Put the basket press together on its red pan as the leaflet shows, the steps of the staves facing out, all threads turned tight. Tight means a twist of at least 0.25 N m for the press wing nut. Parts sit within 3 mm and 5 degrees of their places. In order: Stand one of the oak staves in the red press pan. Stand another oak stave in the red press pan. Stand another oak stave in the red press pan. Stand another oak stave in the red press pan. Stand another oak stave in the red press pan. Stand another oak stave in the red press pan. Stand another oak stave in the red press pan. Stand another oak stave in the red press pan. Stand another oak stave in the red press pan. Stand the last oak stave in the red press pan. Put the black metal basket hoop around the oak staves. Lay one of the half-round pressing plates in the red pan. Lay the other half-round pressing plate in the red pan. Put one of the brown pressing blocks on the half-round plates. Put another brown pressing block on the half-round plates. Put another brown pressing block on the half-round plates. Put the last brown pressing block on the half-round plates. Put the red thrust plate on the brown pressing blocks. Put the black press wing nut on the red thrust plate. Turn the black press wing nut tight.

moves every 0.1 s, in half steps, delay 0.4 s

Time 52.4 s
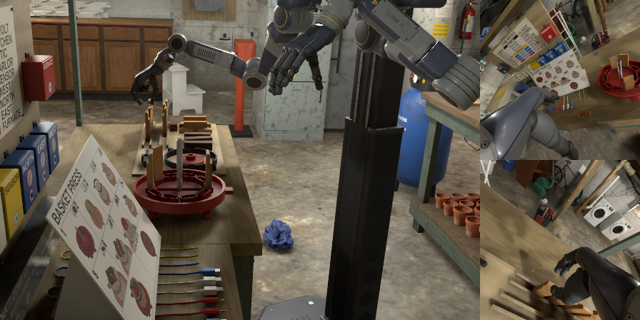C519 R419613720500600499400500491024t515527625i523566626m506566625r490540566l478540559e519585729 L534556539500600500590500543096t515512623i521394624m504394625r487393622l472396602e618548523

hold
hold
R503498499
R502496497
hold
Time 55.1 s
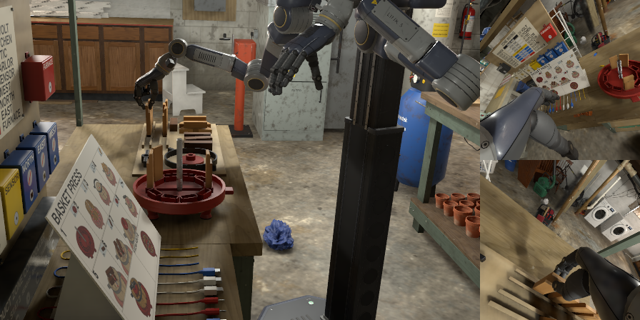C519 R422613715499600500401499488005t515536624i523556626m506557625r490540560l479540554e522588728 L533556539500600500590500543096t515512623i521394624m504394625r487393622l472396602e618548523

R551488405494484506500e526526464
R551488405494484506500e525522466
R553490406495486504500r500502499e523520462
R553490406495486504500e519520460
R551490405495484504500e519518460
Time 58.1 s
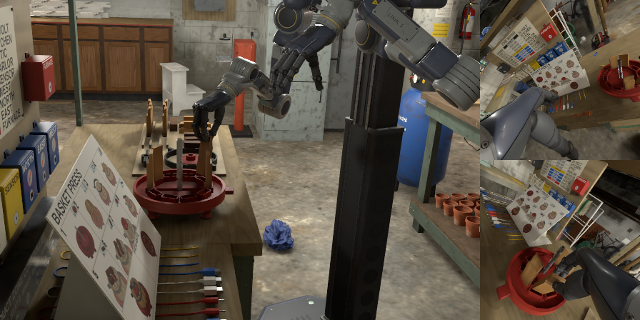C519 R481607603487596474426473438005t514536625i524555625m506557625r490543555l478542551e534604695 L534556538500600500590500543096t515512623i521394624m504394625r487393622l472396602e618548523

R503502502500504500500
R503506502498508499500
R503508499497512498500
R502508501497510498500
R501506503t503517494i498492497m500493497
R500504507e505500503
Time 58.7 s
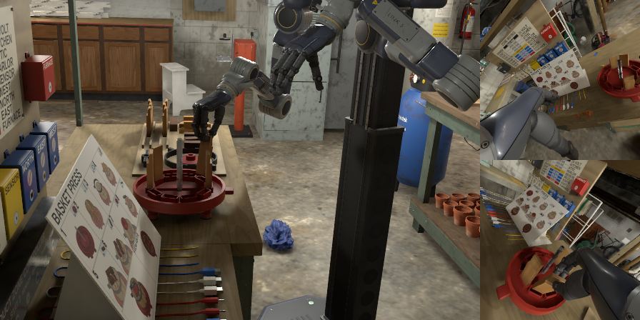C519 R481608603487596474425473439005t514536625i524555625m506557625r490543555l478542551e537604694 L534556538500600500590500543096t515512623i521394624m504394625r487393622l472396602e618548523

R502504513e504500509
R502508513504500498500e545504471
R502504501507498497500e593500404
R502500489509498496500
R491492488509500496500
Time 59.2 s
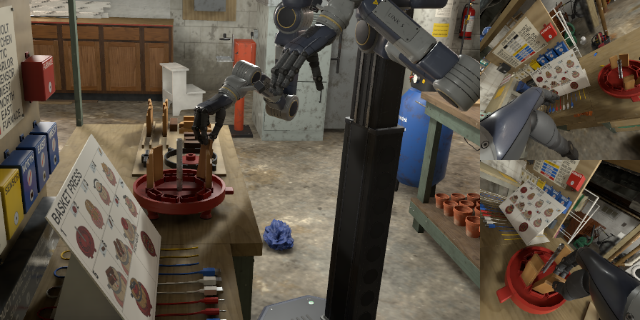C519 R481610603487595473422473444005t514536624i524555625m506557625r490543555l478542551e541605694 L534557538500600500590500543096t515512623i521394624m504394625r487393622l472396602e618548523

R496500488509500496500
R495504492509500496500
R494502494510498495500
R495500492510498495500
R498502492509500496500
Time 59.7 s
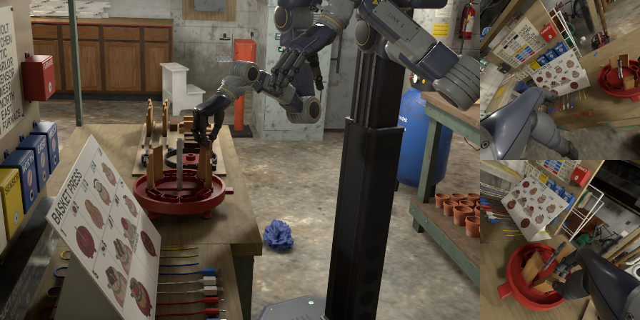C519 R480610602490598480421480442005t514536624i524555625m507557625r490543555l478542551e559602670 L534556538500600500590500543096t515512623i521394624m504394625r487393622l472396602e618548523

R497502489509500496500
R496502491509500496500
R497504493507500497500
R498506496507500497500e504484470
R498508496507500497500e506480466
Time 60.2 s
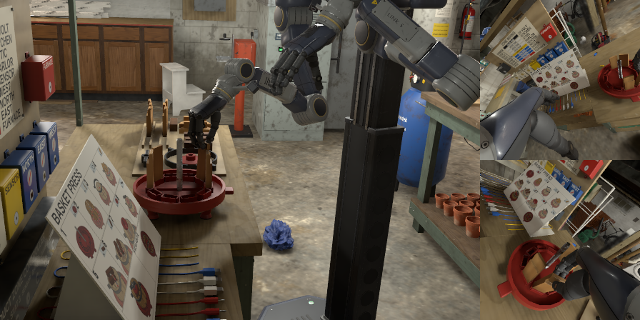C519 R479612599495599489421489439005t514536624i524555625m507557625r490543555l478542551e560598657 L534556538500600500590500543096t515512623i521394624m504394625r487393622l472396602e618548523

R499506495507500497500t504517494i498491497e503482469
R499504497505500499500e500488481
hold
hold
hold
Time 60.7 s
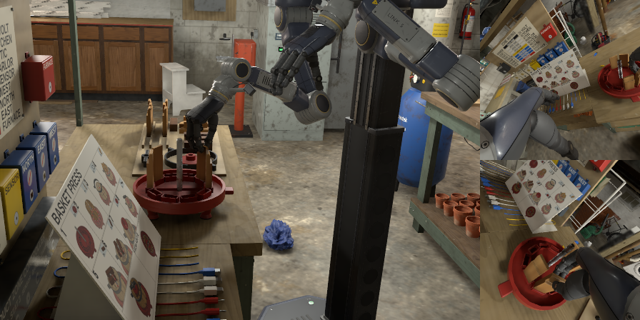C519 R478613597498600497421497439005t514536624i524555625m507557625r490543555l478542551e561594649 L534556538500600500590500543096t515512623i521394624m504394625r487393622l472396602e618548523

Rt502509497i499495498m500496498
Rt500501500i500499500m500499500
Rt500499500i500501500m500501500
Rt500498500i500503500m500503500
Rt500497500i500504500m500504500
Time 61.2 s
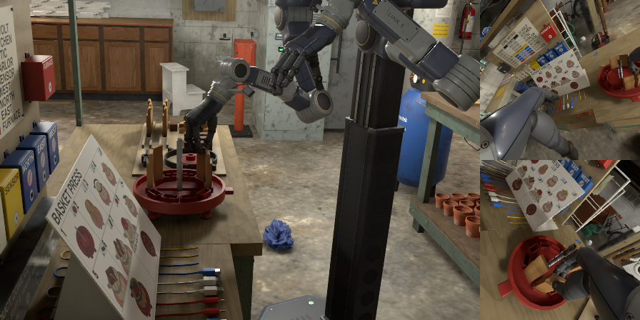C519 R478614597499600499421498439005t515536625i524555626m507557625r490543555l478542551e561593648 L534556538500600500590500543096t515512623i521394624m504394625r487393622l472396602e618548523

Rt500494500i500509500m500507500r500499502l500499501
Rt500493500i500509500m500507500r500498504l500499503
Rt500495500r500497505l500498503
Rt500498500i499502500r500499506l501498506
Rr500499504l501499504
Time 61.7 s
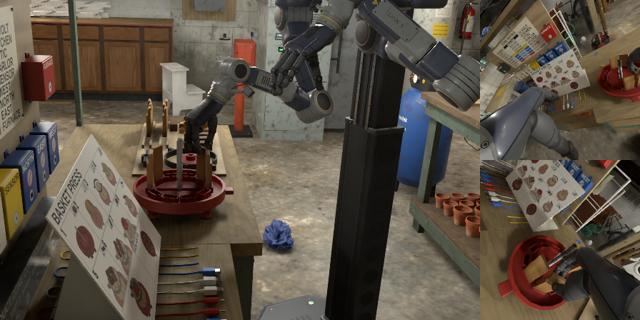C519 R478614597499600499421498439015t515532625i524561626m507562626r490543556l478542551e561593648 L534556538500600500590500543096t515512623i521394624m504394625r487393622l472396602e618548523

hold
Rr500500502l500500502
Rr500500502
hold
R501486503r500500502l500500501e503490483
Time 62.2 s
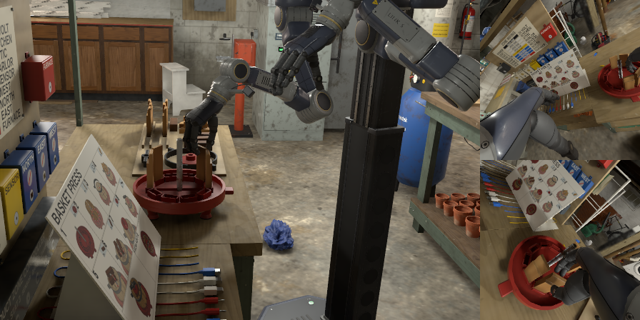C519 R478614597499600499421498439025t515527625i523566626m507567626r490540564l478540558e561593648 L534556538500600500590500543096t515512623i521394624m504394625r487393622l472396602e618548523

R501458503e512466453
R502428501e517442429
R502410501e507438427
R501410503
R500424504
R500448504
R500476504
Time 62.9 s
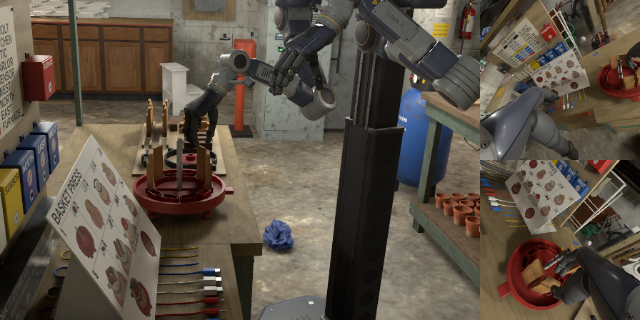C519 R478603596499600498421498439024t515527625i523566626m507567626r490540566l478539559e563584636 L534556538500600500590500543096t515512623i521394624m504394625r487393622l472396602e618548523

hold
hold
hold
hold
hold
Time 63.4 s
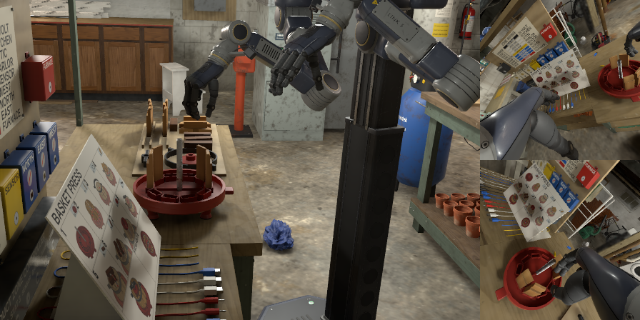C519 R477589597499600499421498439024t515527625i523566626m507567626r490540566l478539559e562577629 L534556538500600500590500543096t515512623i521394624m504394625r487393622l472396602e618548523

R502504508499500497500
R504516521500500496500e497512510
R504530540501502494500e495526523
R505544561502502492500e494536534
R507552581503502490500e493544542
R506552597503504490500e489550552
R506544609504504493500e487550560
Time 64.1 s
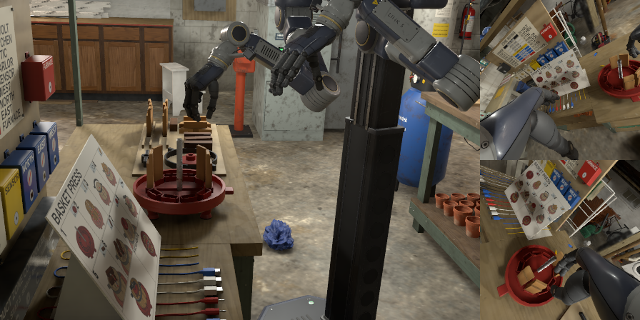C519 R478592601501600499421501439024t515527625i523566626m507567626r490540566l478539559e561580631 L534556538500600500590500543096t515512623i521394624m504394625r487393622l472396602e618548523

R506534618505504496500e486550569
R507522619505502499500e484546572
R508508615506500501500e483540571
R508496603507500504500e482532569
R508490587507500504500e483524562
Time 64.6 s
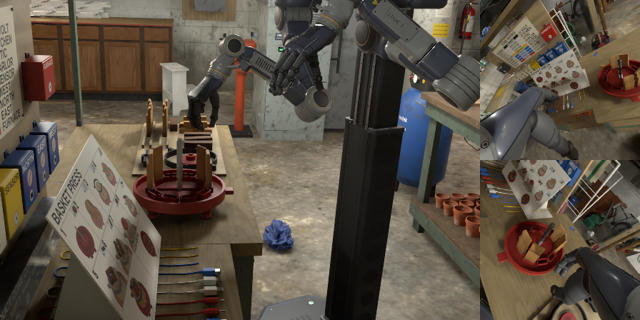C519 R479605627508600503419508442024t515527625i523566626m507567626r490540566l478539559e558594647 L534556538500600500590500543096t515512623i521394624m504394625r487393622l472396602e618548523

R509488571506498506500e488518551
R507488551506498506500e491512539
R505492531e493508524
R503496514
R501500505500500500500
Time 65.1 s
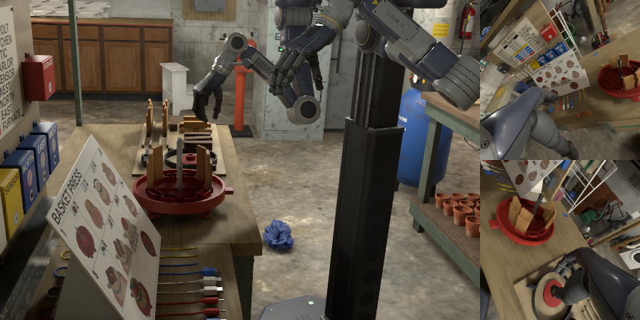C519 R480604653504600508419508442024t515527625i523566626m507567626r490540566l478539559e554602665 L534556538500600500590500543096t515512623i521394624m504394625r487393622l472396602e618548523

hold
hold
hold
hold
hold
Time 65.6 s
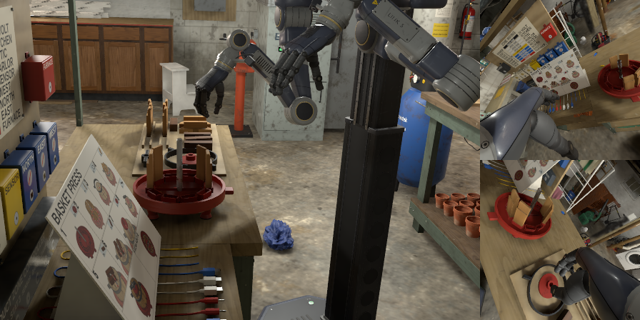C519 R481603657502599510419508442024t515527625i523566626m507567626r490540566l478539559e553603668 L534556538500600500590500543096t515512623i521394624m504394625r487393622l472396602e618548523

R501502505
R497510512501500498500e497504517
R493518524503502495500e492508533
R487524537503504495500e490508543
R484530546503506495500e488508554
R478530555504508493500e484508565
R474528566504510493500e480504575
R467524578503512495500e478500583
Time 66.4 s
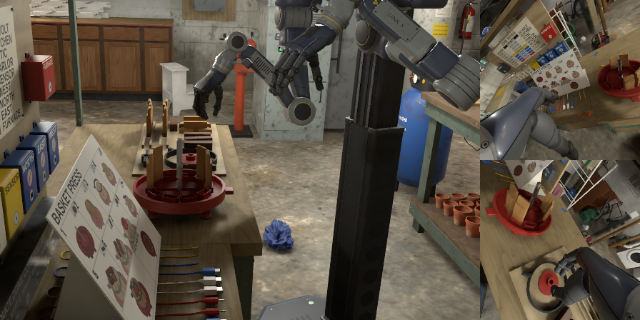C519 R479607661505599512419511443024t515527625i523566626m507567626r490540566l478539559e552604674 L534556538500600500590500543096t515512623i521394624m504394625r487393622l472396602e618548523

R463514585502514497500
R458502589500518500500
R453490593499518502500
R452476590497518505500e467476585
R453464586496518507500e467470581
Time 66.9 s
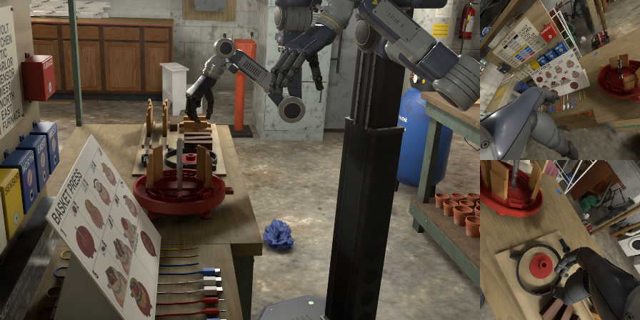C519 R471613679512598514414517452024t515527625i523566626m507567626r490540566l478539559e546605695 L534556538500600500590500543096t515512623i521394624m504394625r487393622l472396602e618548523

R454456580493518508500e469468570
R456448569494516510500e470468561
R462446559493514512500e473470552
R469450547494510510500e477472542
R475456534495508509500e481476531
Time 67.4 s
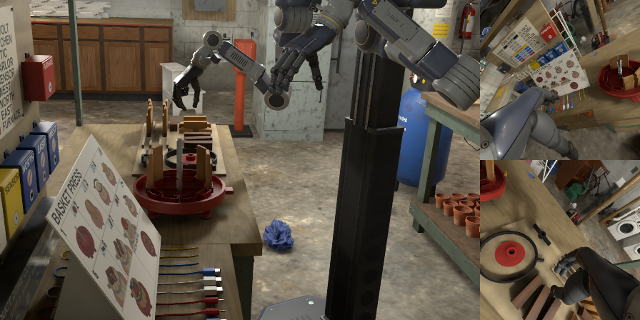C519 R457606702510599509406513467024t515527625i523566626m507567626r490540566l478539559e536598717 L534556539500600500590500543096t515512623i521394624m504394625r487393622l472396602e618548523

R484468523496504507500e488482521
R493482512498502503500
hold
R502498501
hold
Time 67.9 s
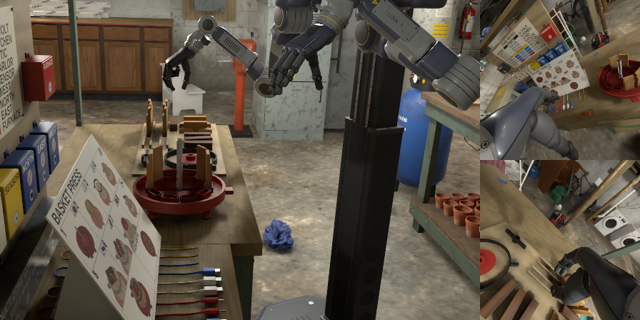C519 R448594713503600502403503475024t515527625i523566626m507567626r490540566l478539559e530590727 L533556539500600500590500543096t515512623i521394624m504394625r487393622l472396602e618548523

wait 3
R503500499
hold
hold
R500502504
R489516522499504502500
R477530545499510502500
R468542565499512502500
R462550575498514503500
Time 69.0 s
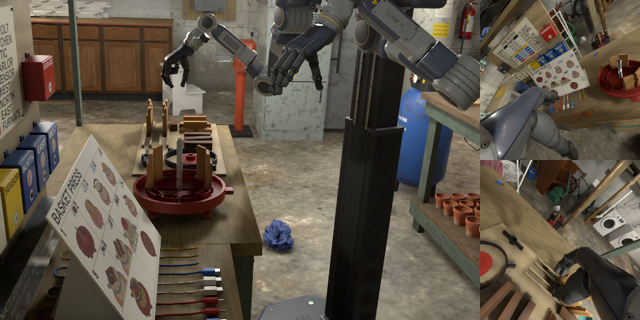C519 R448593714502600502403503475024t515527625i523566626m507567626r490540566l478539559e530590728 L534556539500600500590500543096t515512623i521394624m504394625r487393622l472396602e618548523

R462556575498514503500
R465560570499514502500e497496505
R473556552499510502500
R483548532501506503500
R493528515
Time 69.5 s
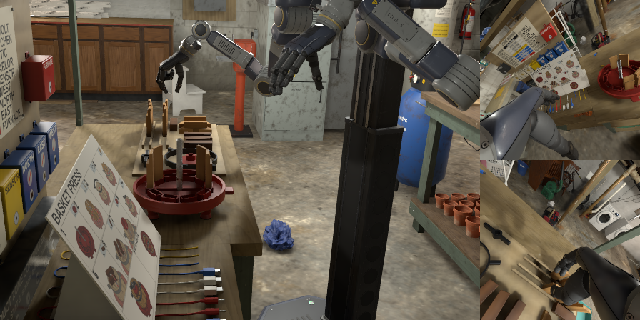C519 R439604728501600500401501485024t515527625i523566626m507567626r490540566l478539559e530591727 L534556539500600500590500543096t515512623i521394624m504394625r487393622l472396602e618548523

hold
R503498499
hold
hold
hold
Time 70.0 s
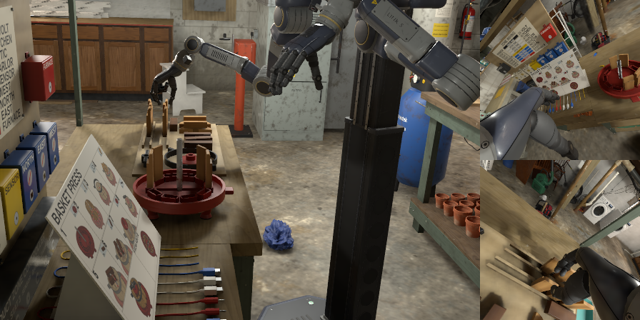C519 R433616738500600500400500491024t515527625i523566626m507567626r490540566l478539559e530591727 L533556539500600500590500543096t515512623i521394624m504394625r487393622l472396602e618548523

R503514499t500507500i500493500m499494500
R502528497
R502532497t500507500i500493500m500494500
R503526499t500506499i500493499m500494499
R502514501t500506500i500493500m500494500
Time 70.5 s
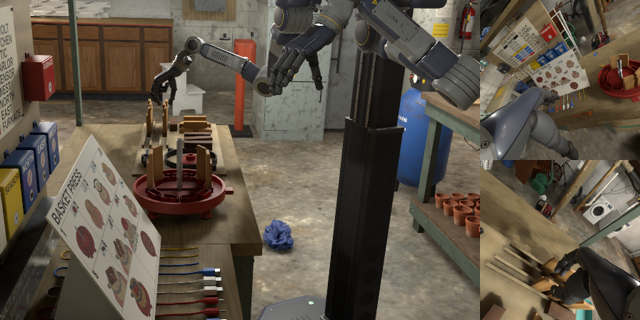C519 R434617738500600500400500491022t515528625i523565626m507566626r490540566l478539559e530591726 L534556539500600500590500543096t515512623i521394624m504394625r487393622l472396602e618548523

Rt500504500m500495500
Rt501504499i500498499m500499500
Rt502511496i499496498m500497498r500500498l501500499
Rt502517493i498494496m500495496r500500497l501500497
Rt502517493i498492496m499494496
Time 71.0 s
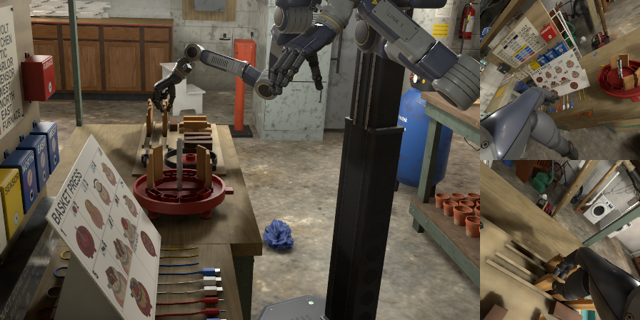C519 R434623738500600500400500491007t514534626i524556627m506557626r490540566l478539559e531593724 L534556539500600500590500543096t515512623i521394624m504394625r487393622l472396602e618548523

Rt502517494i498490496m499492496r500500497
R503494499t502516495r500500497l500500498
R504472498l500500498
R503446490m500492497r500500497l500501498
R503438457501496498500e489488514
